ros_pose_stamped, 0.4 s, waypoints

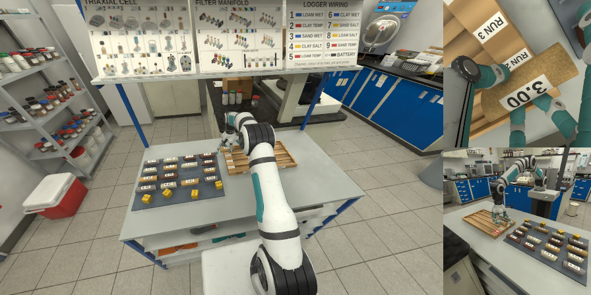R 758 -18 960, 5 0 -100, 100 -1 5, 34, tips 0 -26 146, 89 -29 145, 14 20 146, -14 20 146, -89 -29 145. Base. Camera 26 172 1663, 72 -14 -68, -18 -98 0
pose: {position: {x: 0.7580, y: -0.0184, z: 0.9598}, orientation: {x: 0.711, y: 0.703, z: 0.018, w: 0.016}}
gripper: {position: 0.0339}
thumb: {thumb_x: 0.0000, thumb_y: -0.0260, thumb_z: 0.1465}
index: {index_x: 0.0891, index_y: -0.0290, index_z: 0.1449}
middle: {middle_x: 0.0138, middle_y: 0.0202, middle_z: 0.1456}
ring: {ring_x: -0.0138, ring_y: 0.0202, ring_z: 0.1455}
little: {little_x: -0.0891, little_y: -0.0293, little_z: 0.1446}
base: {forward: 0.0000, left: 0.0000, turn_left: 0.000}

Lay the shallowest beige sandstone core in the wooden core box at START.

pose: {position: {x: 0.7986, y: -0.1157, z: 0.9549}, orientation: {x: 0.709, y: 0.705, z: 0.018, w: 0.019}}
gripper: {position: 0.0201}
thumb: {thumb_x: 0.0000, thumb_y: -0.0017, thumb_z: 0.1331}
index: {index_x: 0.0888, index_y: -0.0289, index_z: 0.1450}
middle: {middle_x: 0.0067, middle_y: 0.0002, middle_z: 0.1346}
ring: {ring_x: -0.0076, ring_y: 0.0012, ring_z: 0.1361}
little: {little_x: -0.0891, little_y: -0.0294, little_z: 0.1445}
base: {forward: 0.0006, left: -0.0001, turn_left: 0.001}
